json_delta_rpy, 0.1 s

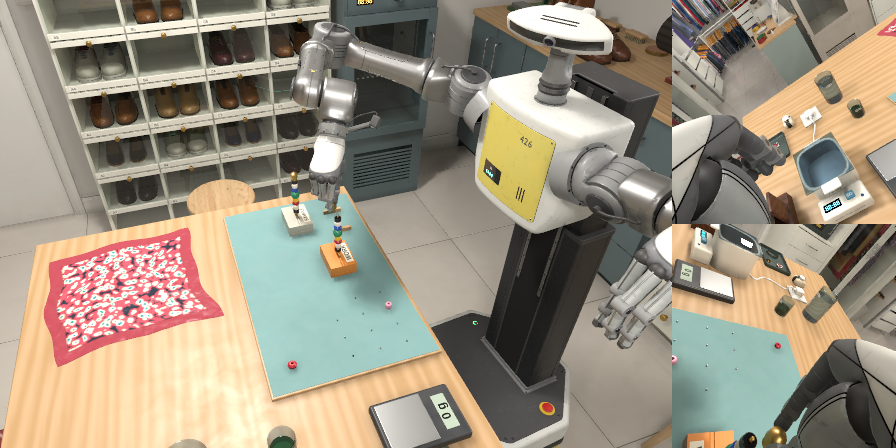R 539 -87 190, 0 0 -100, 65 76 0, 4, tips 16 36 134, 17 65 135, 7 49 68, -11 46 60. L 398 546 416, 0 0 -100, -100 0 0, 104, tips 9 10 133, 25 -112 135, 6 -113 135, -11 -113 131. Base. Camera 911 792 888, -31 -72 -62, -92 40 -1

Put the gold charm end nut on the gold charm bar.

{"right": {"position": {"x": -2.3, "y": 2.0, "z": -1.9}, "grip": 0.00}}
